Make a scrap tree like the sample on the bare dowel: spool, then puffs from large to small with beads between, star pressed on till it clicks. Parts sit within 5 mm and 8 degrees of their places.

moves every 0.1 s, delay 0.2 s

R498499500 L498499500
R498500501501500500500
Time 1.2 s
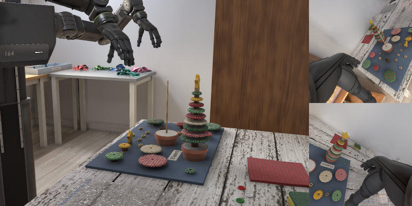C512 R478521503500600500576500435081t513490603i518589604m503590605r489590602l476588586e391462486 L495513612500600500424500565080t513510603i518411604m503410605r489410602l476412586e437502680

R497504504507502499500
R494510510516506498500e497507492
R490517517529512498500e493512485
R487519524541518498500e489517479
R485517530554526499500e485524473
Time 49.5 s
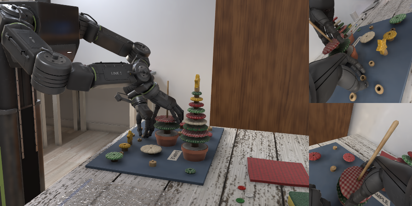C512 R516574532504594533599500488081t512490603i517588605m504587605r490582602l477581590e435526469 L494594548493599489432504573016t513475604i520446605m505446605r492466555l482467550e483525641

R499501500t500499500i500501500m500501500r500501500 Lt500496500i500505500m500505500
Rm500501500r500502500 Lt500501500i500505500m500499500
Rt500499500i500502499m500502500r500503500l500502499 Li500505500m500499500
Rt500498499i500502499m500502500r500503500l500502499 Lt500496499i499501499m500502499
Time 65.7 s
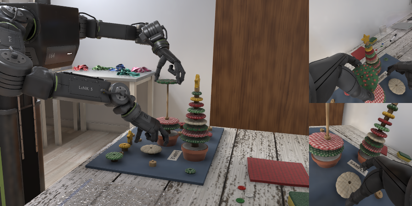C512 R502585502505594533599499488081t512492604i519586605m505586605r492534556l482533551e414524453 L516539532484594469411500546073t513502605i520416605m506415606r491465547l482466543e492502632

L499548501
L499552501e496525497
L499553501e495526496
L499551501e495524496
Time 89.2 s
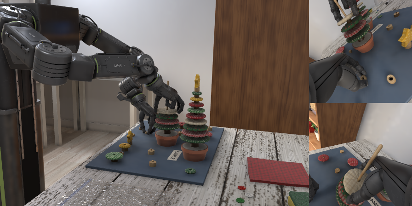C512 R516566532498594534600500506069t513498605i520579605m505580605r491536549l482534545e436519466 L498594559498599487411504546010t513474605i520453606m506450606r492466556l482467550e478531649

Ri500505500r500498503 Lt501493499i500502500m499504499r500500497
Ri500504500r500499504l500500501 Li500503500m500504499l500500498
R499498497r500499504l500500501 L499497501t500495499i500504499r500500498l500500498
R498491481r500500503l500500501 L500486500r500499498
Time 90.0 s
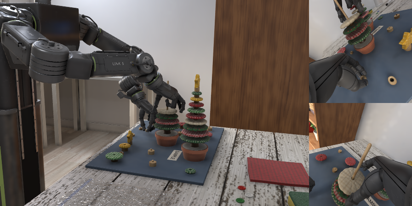C512 R516563526498594534600500506080t513493604i520586605m505586605r491534555l482534547e434518463 L498590559497599487411503546008t513473604i520454605m505450606r492466551l482467547e478529649

R455516460500505500500t500504501i500498501m500498500r500500499 L511443482500510500500
R453519462500505500500t500506501i500497501m500497500r500500497l500500498 L511443482500510500500
R452519463500505500500t500501500i500499500m500499500r500499500l500500501e450493480 L511443482500510500500
R452519463500505501500r500500501l500500501 L511442483500510500500
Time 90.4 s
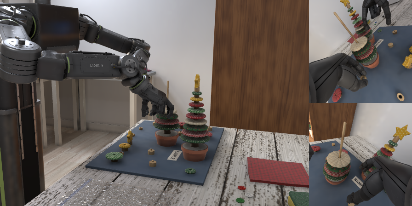C512 R504566510500594534600499500068t513500605i520580606m505580605r491534556l482533550e418517452 L502572553496599488416504555009t513473604i520453605m505450606r492466551l482466546e484519648

R452519463500505501500 L511442482500510500500e512466487
R453520463500505501500 L511443482500510500500
R454521465500505500500 L513445481500510500500
R463526476500504500500 L516454475500508500500
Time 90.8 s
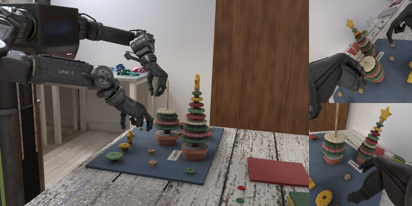C512 R488572496503594533600499494065t513501605i520578606m505579605r491534556l482533550e400514445 L506552547495599488424504565009t513473604i520453605m505450606r492466551l482466546e488509644

R473530488 L520467470500506500500
R485524498 L519486470
R493513501500501501500 L516501477499502500500
L509506487
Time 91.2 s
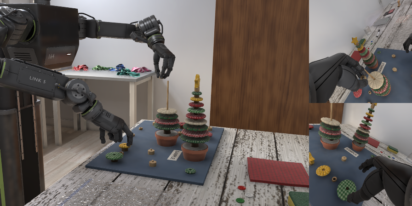C512 R475581486505594533599499489066t513501605i520579606m505579605r491534556l482533550e387512443 L511535538494599489431503572009t513473604i520453605m505450606r492466551l482466546e492500636

R499499502
hold
hold
hold
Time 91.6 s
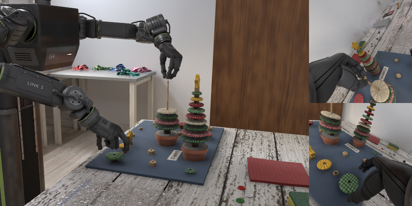C512 R473585486504594533599500488066t513501605i520579606m505579605r491534556l482533550e386513444 L516535532493599489432503574009t513473604i520453605m505450606r492466551l482466546e493500629

hold
hold
R500499501
R500499502
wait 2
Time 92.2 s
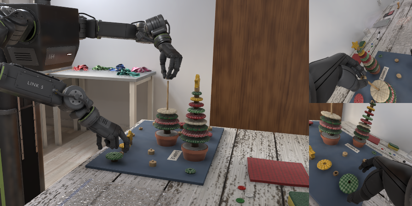C512 R473585486504594533599500488066t513501605i520579606m505579605r491534556l482533550e387513444 L516535532493599489432504574009t513473604i520453605m505450606r492466551l482466546e493500629

hold
L500500501
hold
L500501501t499494499r500500499
L499503501
L499505501
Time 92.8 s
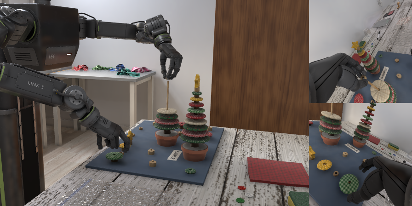C512 R474585486504594533599500488066t513501605i520579606m505579605r491534556l482533550e387513444 L516536532493599489432504573009t513473604i520453605m505450606r492466551l482466546e493500629

L499506501
L499506501t500495499i500501500
L499505501
Lt500495498
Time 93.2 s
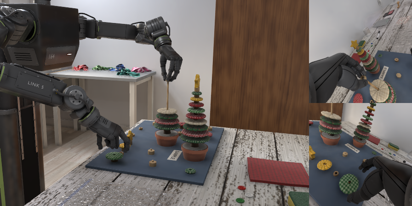C512 R474585486504594533599500488066t513501605i520579606m505579605r491534556l482533550e387513444 L516538532493599489432504574009t512473605i520453605m505450606r492466550l482466546e493501629

Lr500500501
hold
hold
L500501502499500501500
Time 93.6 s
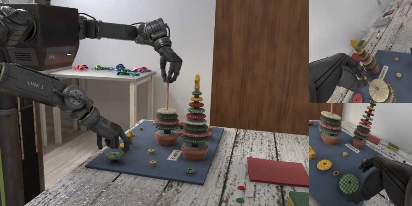C512 R474585486504594533599500488066t513501605i520579606m505579605r491534556l482533550e387513444 L516539532493599489432504574009t512473604i520453606m505450606r492466550l482466546e493502629

L500512502496500504500
L501524503493499508500
L501533503491500511500e495522510
L502537503491500511500
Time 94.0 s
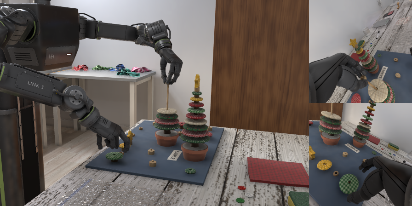C512 R473585486504594533599500488066t513501605i520579606m505579605r491534556l482533550e387513444 L516541532491599486432504573009t512473604i520453606m505450606r492466551l482466546e493503630

L501540503493500507500
L500542502
L499534501
L499522501
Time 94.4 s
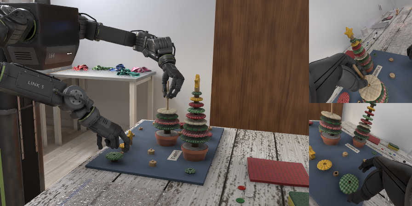C512 R474585486504594533599500488066t513501605i520579606m505579605r491534556l482533550e387513444 L517554532480595477432503573009t512473604i520453606m505450606r492466551l482466546e491511633

L499510501
Lt501496499m500503499
L499501501t500499500i500501500m500501500
L499501501t500501500i500499500m500499500
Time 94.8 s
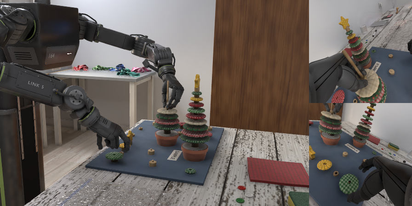C512 R474585486504594533599500488066t513501605i520579606m505579605r491534556l482533550e387513444 L517562532480595476432504573009t512473604i520453606m505450606r492466551l482466546e489516633

Lt500501500i500498500m500499500
Lt500502500i500497500m500498500
Lt500503500i500497500m500497500
Lt500506500i500493500m500493500r500500501l500500501
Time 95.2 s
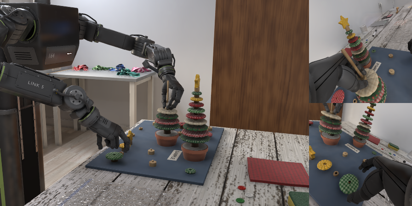C512 R474585486504594533599500488066t513501605i520579606m505579605r491534556l482533550e387513444 L517562532480595476432504573012t513475604i520452606m505449606r492466551l482466546e489517632

Lt500507500i500491500m500490500r500500502
Lt500505500m500491500r500501502l500500501
Lm500495500r500501502l500500501
Lm500501500r500500502l500500501
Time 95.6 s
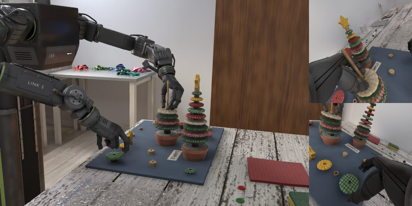C512 R474585486504594533599500488066t513501605i520579606m505579605r491534556l482533550e387513444 L517562532480595476432504573025t512481604i520444606m505442605r492466552l482466547e489517632

Lr500500502l500500501
Lt500499500l501501503
L503498504t500498500r500500501
L515491515
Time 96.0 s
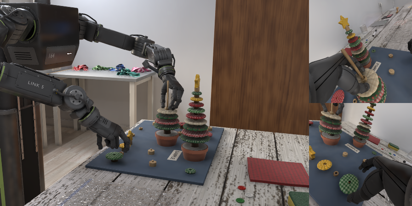C512 R474585486504594533599500488066t513501605i520579606m505579605r491534556l482533550e387513444 L517562532480595476432504573028t512482604i520441606m505441605r492466555l482466548e489517632

L529488525500499500500t500502500i500496500m500497500
L540498529500495501500t500509500i500491500m500491500
L544514527500490502500t500514500i500486500m500486500
L544528523499487502500t500517500i500483500m500483500e498509498
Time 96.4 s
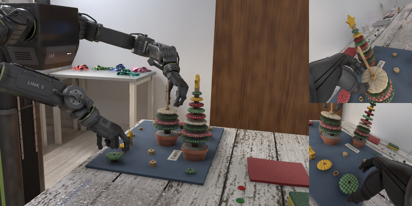C512 R474585486504594533599500488066t513501605i520579606m505579605r491534556l482533550e387513444 L523560538480595476431503572029t512482604i520439606m505440605r492466555l482467550e489515635

L542536520500486502500t500516500i500484500m500484500e498511492
L541539518500486501500
L541539517500486501500
L541540517500485501500
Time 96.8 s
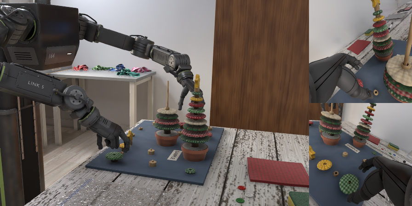C512 R474585486504594533599500488066t513501605i520579606m505579605r491534556l482533550e387513444 L538570546481594473421501562068t512501605i520420606m505420606r492466555l482467550e488517635

L538537517500486501500
L525526512
hold
L502503502500498499500
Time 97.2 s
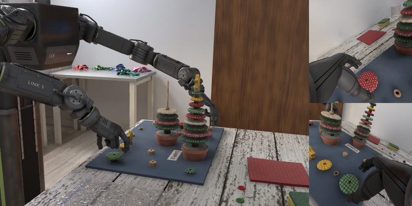C512 R474585486504594533599500488066t513501605i520579606m505579605r491534556l482533550e387513444 L553583552483594470412499548074t512504605i520417606m505417606r492466555l482467550e488523628

hold
hold
hold
L497507496
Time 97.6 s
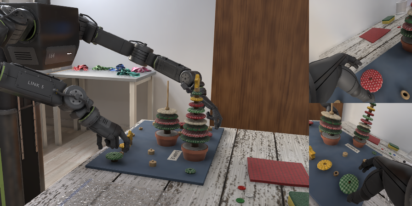C512 R474585486504594533599500488066t513501605i520579606m505579605r491534556l482533550e387513444 L554585552484594469411500546074t512504604i520417606m505417606r492466555l482467550e487524626

L494514491
L493517490
L494515492
L496511496
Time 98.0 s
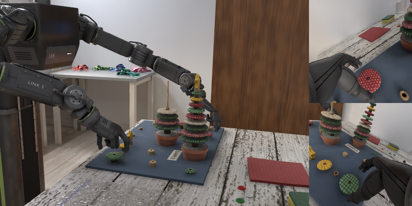C512 R474585486504594533599500488066t513501605i520579606m505579605r491534556l482533550e387513444 L553588550484594469411500546074t512504604i520417606m505417606r492466555l482467550e487525624

L498506498t500497500i499501500m500502500
Lt500495500i499503500m500504500
L498501500m500504500
Lt500496500i500503500m500505500
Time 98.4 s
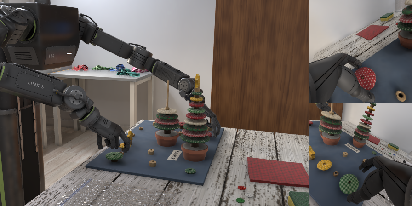C512 R474585486504594533599500488066t513501605i520579606m505579605r491534556l482533550e387513444 L553592549484594469411500546072t512502605i520418606m505418606r492466555l482467550e486528621

L498500501t500495500m500505500
Li500502500m500505500
Lt500495500m500505500
L499499501t500501500i500502500m500500499
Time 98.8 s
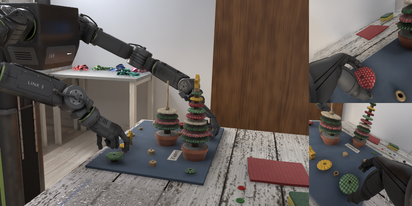C512 R474585486504594533599500488066t513501605i520579606m505579605r491534556l482533550e387513444 L552592548484594469411500546062t513497605i520421606m505424606r492466555l482467550e486528621

Lm500499500
Li500502499
L499496501i500502499
L497483500i500503500
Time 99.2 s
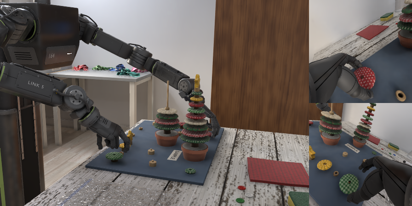C512 R474585486504594533599500488066t513501605i520579606m505579605r491534556l482533550e387513444 L552592549484594469411500546062t513498605i520423606m505423605r492466555l482467550e486528621

L494467499i500505500e508482516
L488451497i500506500
L483443495t500497500i501500500m500501500
L480439494t500491500i500501500m500503499r500500499l500500499
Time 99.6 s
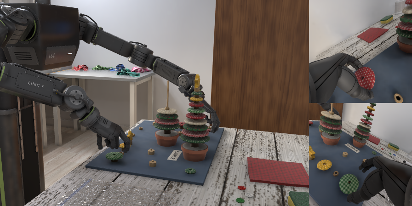C512 R474585486504594533599500488066t513501605i520579606m505579605r491534556l482533550e387513444 L552586548485594469411500545061t513499604i520427605m505423606r492466555l482467550e487525624

L480438493t501488500i500502500m500505499r500500497l500500498
L480438493t501490500i499504500
L480438493t501490500i499507500m500505500l501500498e505472509
L480438493r500500498l501500498e505470506
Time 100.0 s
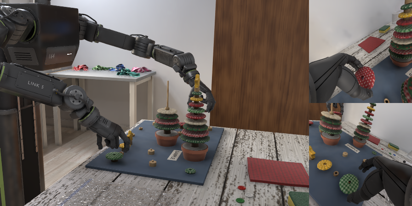C512 R474585486504594533599500488066t513501605i520579606m505579605r491534556l482533550e387513444 L545565545485594469411500545058t513496604i520426605m505424605r492466554l482467549e490516632

L478439492m500505500r500500498
L471445490r500500498l500500498
L463453486
L453470482t500490500r500500498l500500498
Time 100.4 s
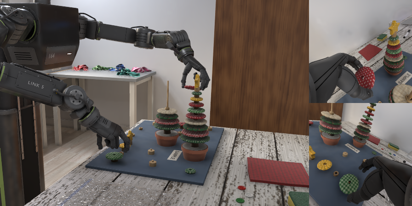C512 R474585486504594533599500488066t513501605i520579606m505579605r491534556l482533550e387513444 L538543542485594469411501545058t513496604i520426605m505425605r492466551l483467547e491506635

L448486479
L454500482
L465508486r500499498l500499499
L480508493
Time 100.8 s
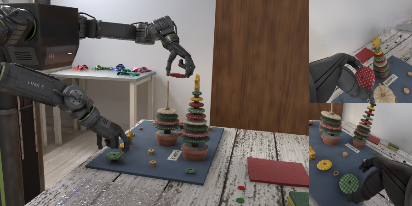C512 R474585486504594533599500488066t513501605i520579606m505579605r491534556l482533550e387513444 L523534535485594469411500545058t513496604i520426605m505425605r492467549l482467545e492502634

hold
hold
hold
Lr499499499l500499499
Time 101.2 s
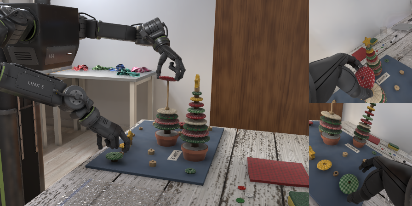C512 R474585486504594533599500488066t513501605i520579606m505579605r491534556l482533550e387513444 L516536532484594469411500545058t513496604i520426605m505425605r492466548l482466544e492503632

L499499501501500500500
L499498501507500497500e502490492
L500496501513500495500
L500495501518500493500e504473478
L500495501518500493500e502470477
L500498501513500495500e501474484
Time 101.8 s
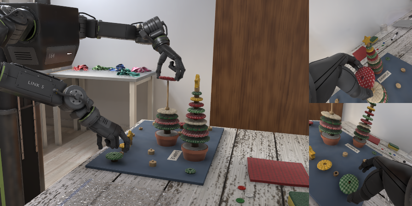C512 R474585486504594533599500488066t513501605i520579606m505579605r491534556l482533550e387513444 L516536533487596476411499545058t513496604i520426605m505425605r491465547l482465543e493500630

L499502501
L499505502502500499500e500493496
L499506502e500496499
L499506502e500496499
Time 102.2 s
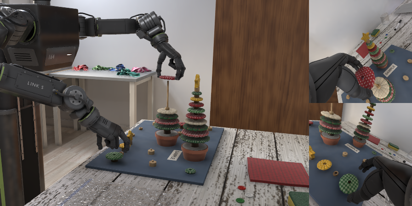C512 R474585486504594533599500488066t513501605i520579606m505579605r491534556l482533550e387513444 L517536533492599492411497545058t513496604i520426605m505425605r491465547l482465543e493492624

L499505501e500498499
L499499501e500501500
Le500502500
hold
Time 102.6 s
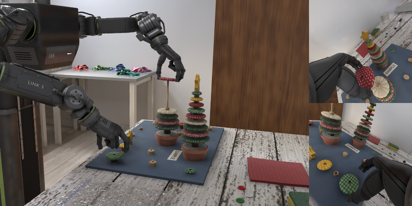C512 R473585486504594533599500488066t513501605i520579606m505579605r491534556l482533550e387513444 L517537533493599493411497545058t513496604i520426605m505425605r491465547l482465543e493490623

hold
hold
hold
L500495501
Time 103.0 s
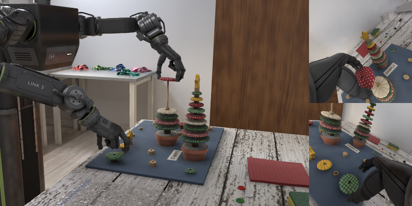C512 R474585486504594533599500488066t513501605i520579606m505579605r491534556l482533550e387513444 L517537533493599493411497545058t513496604i520426605m505425605r491465547l482465543e493491623

L500492501e500493499
L499492501e499490499
Le500495498
L499498502
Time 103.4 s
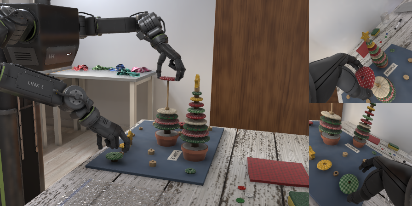C512 R474585486504594533599500488066t513501605i520579606m505579605r491534556l482533550e387513444 L517536533493599493411497545058t513496604i520426605m505425605r491465547l482465543e493490623

hold
hold
hold
hold
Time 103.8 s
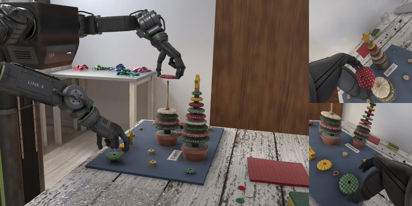C512 R474585486504594533599500488066t513501605i520579606m505579605r491534556l482533550e387512444 L517535533493599493411497545058t513496604i520426605m505425605r491465547l482465543e493488623

L499500501
L499501501
L499503500
L499505501
L499506501
L499506501
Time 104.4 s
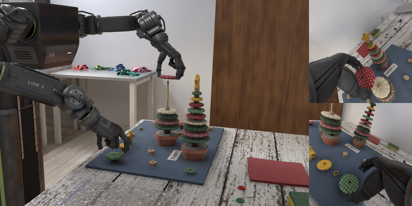C512 R474585486504594533599500488066t513501605i520579606m505579605r491534556l482533550e387512444 L517535533493599493411497545058t513496604i520426605m505425605r491465547l482465543e493489623

L499506501
hold
L499499501
hold
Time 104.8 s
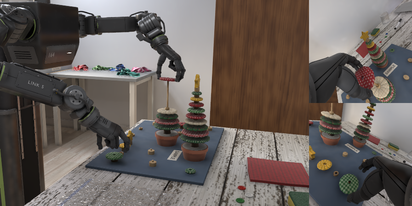C512 R474585486504594533599500488066t513501605i520579606m505579605r491534556l482533550e387512444 L517537533493599493411497545058t513496604i520426605m505425605r491465547l482465543e493490623

hold
hold
hold
hold
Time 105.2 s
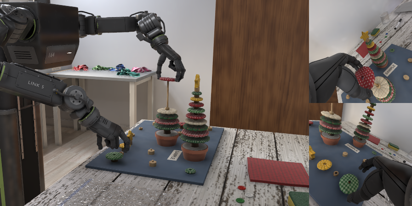C512 R474585486504594533599500488066t513501605i520579606m505579605r491534556l482533550e387512444 L517537533493599493411497545058t512496604i520426605m505425605r491465547l482465543e493490623

L499495502500500499500
L499491502
hold
L499495502
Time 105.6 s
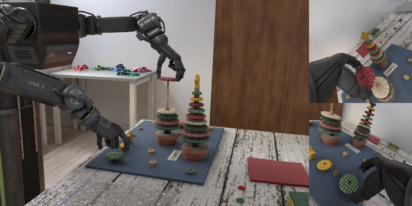C512 R474585486504594533599500488066t513501605i520579606m505579605r491534556l482533550e387512444 L517536533493600493411497545058t512496604i520426605m505425605r491465547l482465543e493490623

hold
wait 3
L500500499
L500502499
L500504499
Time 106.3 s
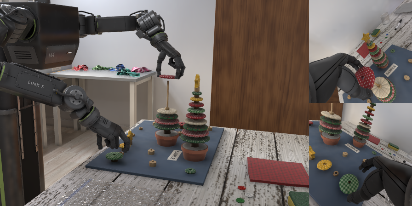C512 R474585486504594533599500488066t513501605i520579606m505579605r491534556l482533550e387512444 L517535533493600493411497545058t512496604i520426605m505425605r491465547l482465543e493489623

L500506501
L499506501
L499506502
L499505501
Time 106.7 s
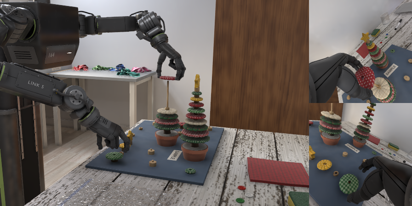C512 R474585486504594533599500488066t513501605i520579606m505579605r491534556l482533550e387512444 L517536532493600493411497545058t512496604i520426605m505425605r491465547l482465543e494489623

hold
L500498501
hold
hold
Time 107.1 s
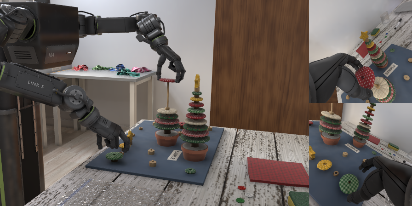C512 R473585486504594533599500488066t513501605i520579606m505579605r491534556l482533550e387512444 L517538532493600493411497545058t513496604i520426605m505425605r491465547l482465543e494491623

hold
L499499502
hold
L499497502
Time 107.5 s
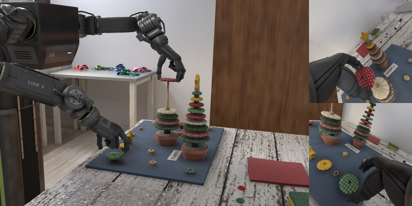C512 R474585486504594533599500488066t513501605i520579606m505579605r491534556l482533550e387512444 L517537532493600493411497545058t513496604i520426605m505425605r491465547l482465543e494490623

L499493502
L499491502
L499493501
L499496501
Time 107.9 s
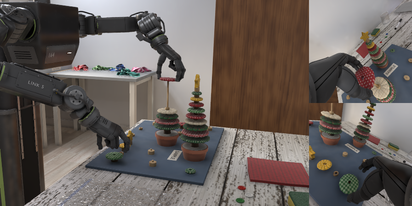C512 R474585486504594533599500488066t513501605i520579606m505579605r491534556l482533550e387512444 L517537533493600493411497545058t513496604i520426605m505425605r491465547l482465543e494490623

hold
hold
hold
L498500501
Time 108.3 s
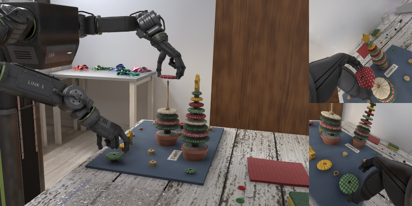C512 R474585486504594533599500488066t513501605i520579606m505579605r491534556l482533550e387512444 L517535532494600493411497545058t513496604i520426605m505425605r491465547l482465543e493489623

L497501501
L496503501
L497505501
L498506501
L499506501
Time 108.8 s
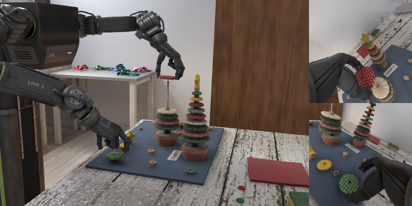C512 R474585486504594533599500488066t513501605i520579606m505579605r491534556l482533550e387512444 L516536532494600493411497545058t513496604i520426605m505425605r491465547l482465543e493489623

L499506502
L499506502
hold
Lt502490500r500499500
